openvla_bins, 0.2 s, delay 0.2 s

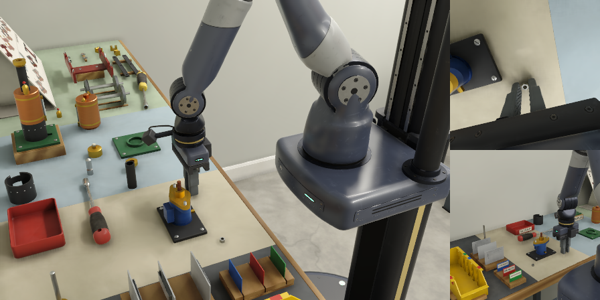R -76 84 1099, 0 85 52, -40 -48 78, 15. Base. Camera 1519, 0 -85 -52

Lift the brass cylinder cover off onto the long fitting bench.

128 117 122 128 128 128 65 128 128 128
